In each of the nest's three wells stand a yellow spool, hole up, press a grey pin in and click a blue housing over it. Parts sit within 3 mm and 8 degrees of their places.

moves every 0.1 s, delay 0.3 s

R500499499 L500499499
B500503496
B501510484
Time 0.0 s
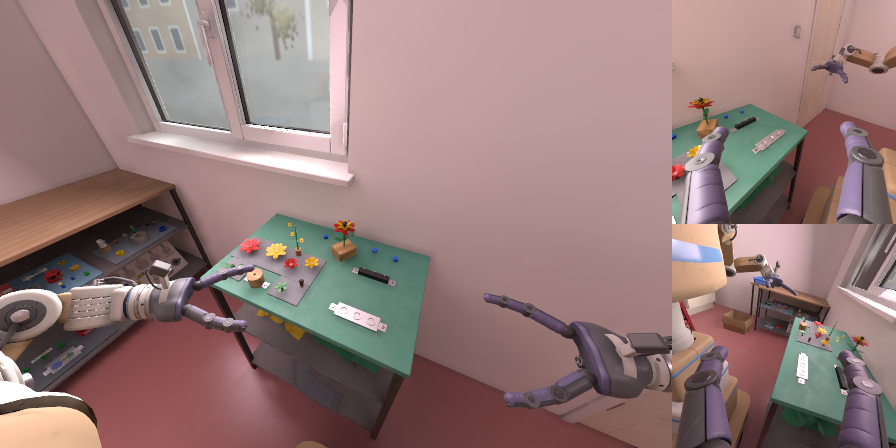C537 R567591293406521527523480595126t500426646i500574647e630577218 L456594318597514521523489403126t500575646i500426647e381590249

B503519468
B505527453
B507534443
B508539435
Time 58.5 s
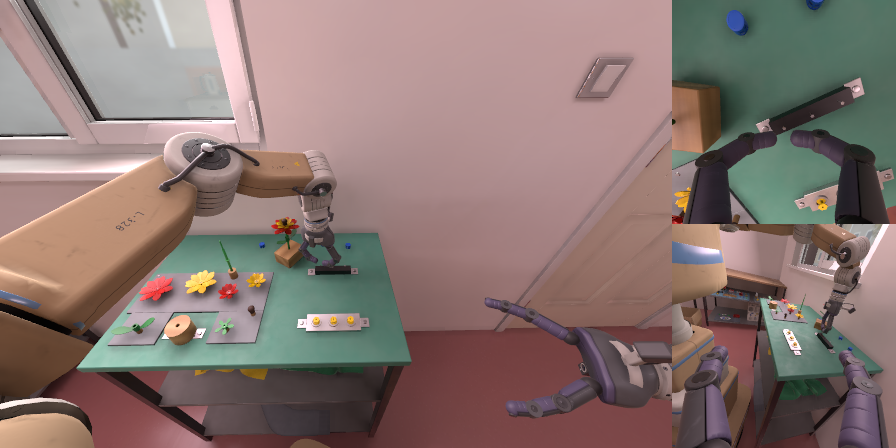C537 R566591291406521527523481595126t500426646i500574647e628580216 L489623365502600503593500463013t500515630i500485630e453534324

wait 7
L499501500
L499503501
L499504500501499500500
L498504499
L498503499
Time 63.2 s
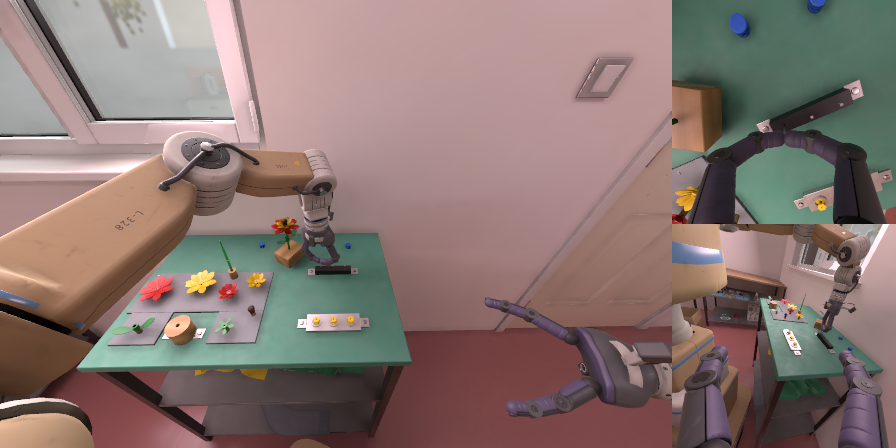C537 R566591291406521527523481595126t500426646i500574647e628580216 L489623366501600504593500463000t500508630i500494630e453534324

L513492466499509500500
L518494457498512501500
L521495452498513501500
L521496450498513501500
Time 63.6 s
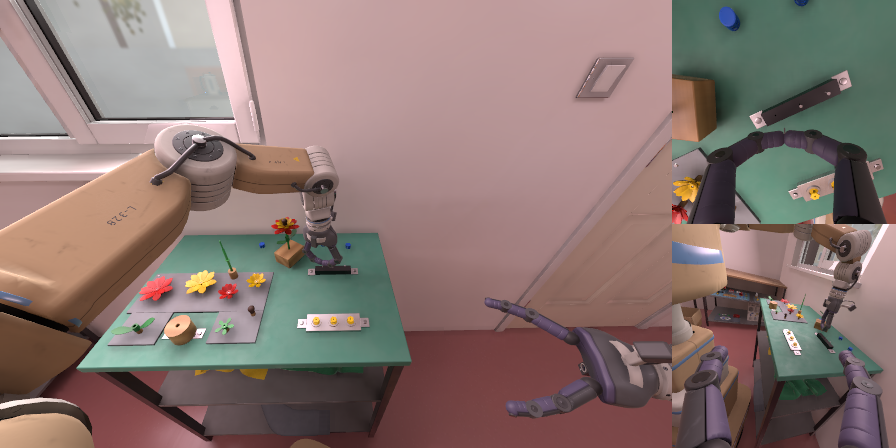C537 R566591291406521527523481595126t500426646i500574647e628580216 L492620360502600503592500460000t500508630i500494630e451531324

L521497452498512501500
L518499459498511501500e518496494
L514501466498511501500
L511505475
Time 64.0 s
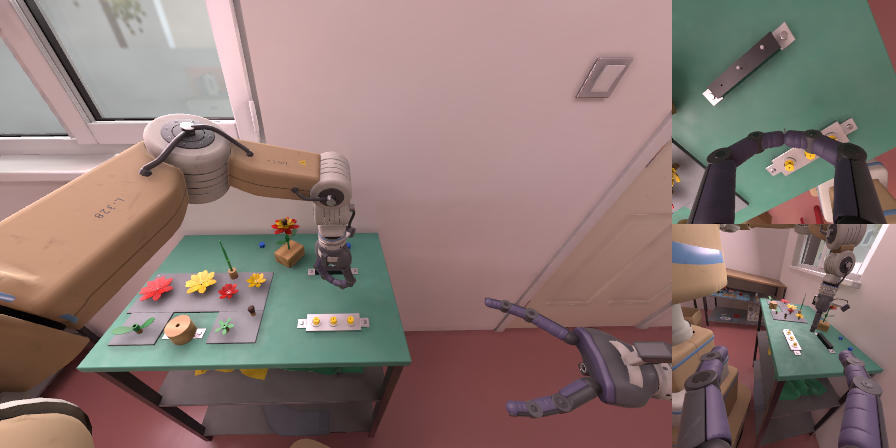C537 R566591291406521527523481595126t500426646i500574647e628580216 L500618341501600502583500444000t500508630i500494630e452528323

L508510483499502500500
L504510492
L500509498
hold
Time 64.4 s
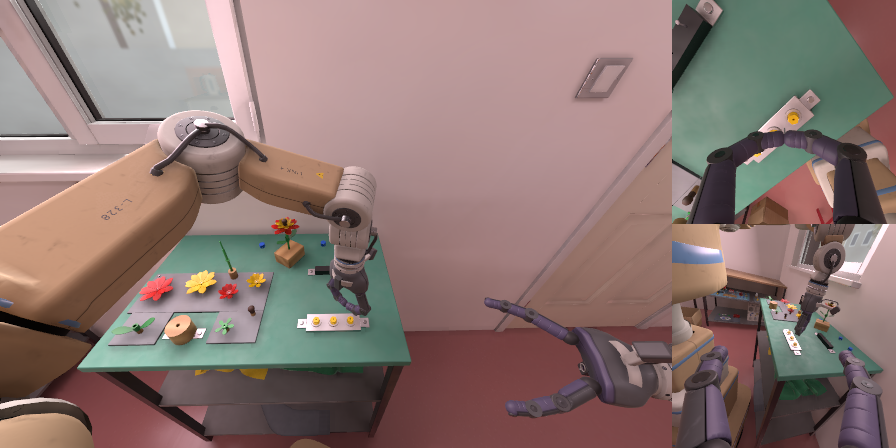C537 R566591291406521527523481595126t500426646i500574647e628580216 L507619326499600500574501433000t500508630i500494630e459527321

hold
L499499499
hold
hold
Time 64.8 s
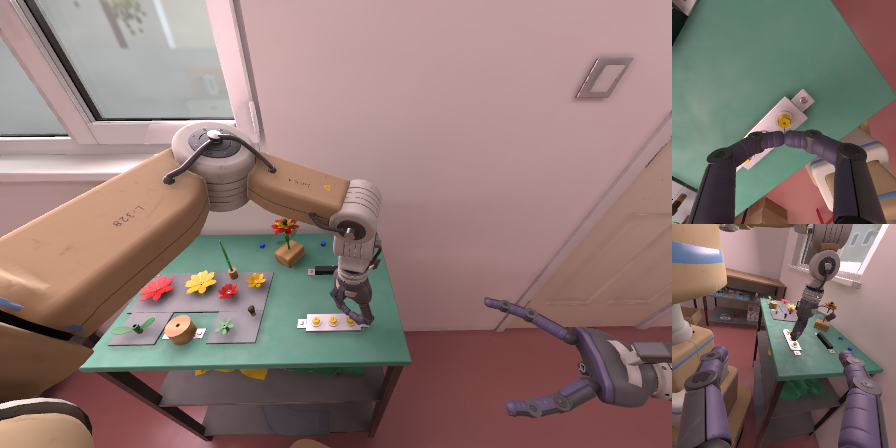C537 R566591291406521527523481595126t500426646i500574647e628580216 L509623324499600499574500433000t500508630i500494630e461530321

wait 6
L500499501
L500499502
L500500501
L499501500
L499501499
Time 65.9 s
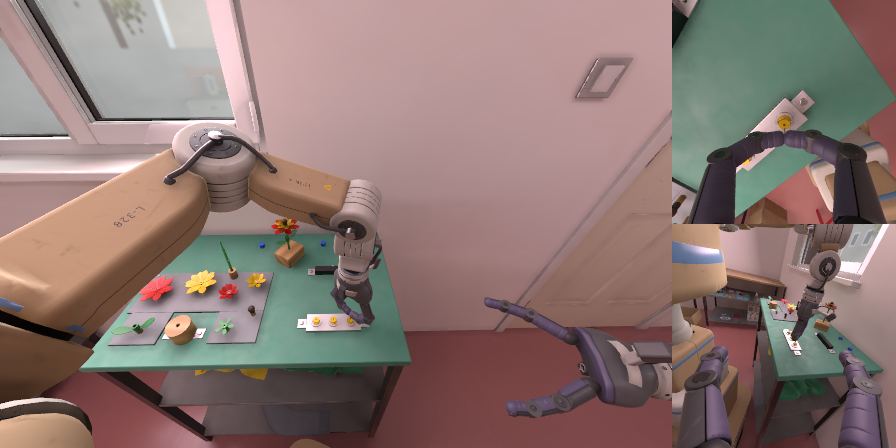C537 R566591291406521527523481595126t500426646i500574647e628580216 L509623325499600499574500433000t500508630i500494630e461530321

hold
hold
hold
hold
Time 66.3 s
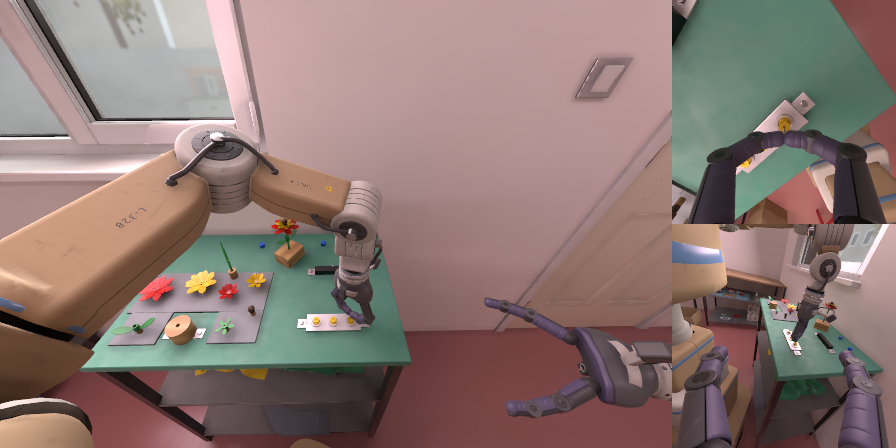C537 R566591291406521527523481595126t500426646i500574647e628580216 L509624325499600499574500433000t500508630i500494630e461531321

hold
hold
L498497500
hold
hold
L499500499
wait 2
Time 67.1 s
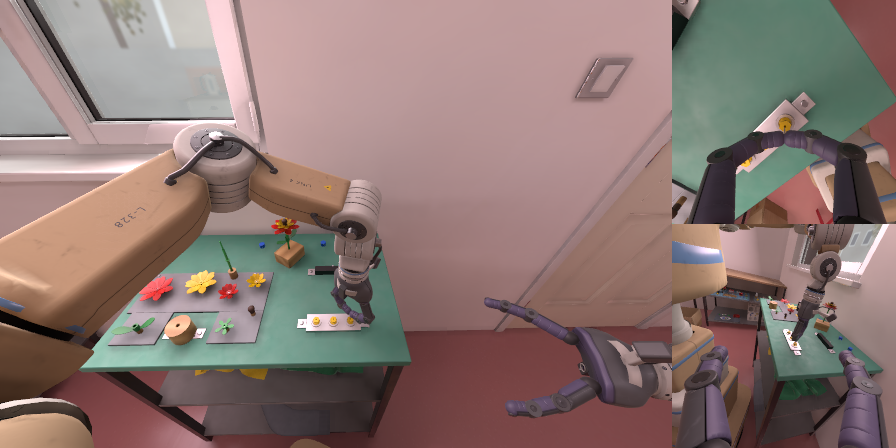C537 R566591291406521527523481595126t500426646i500574647e628580216 L509624325499600499574500433000t500508630i500494630e461530321

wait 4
L499500500
L499501500
L499501499
hold
L499500499
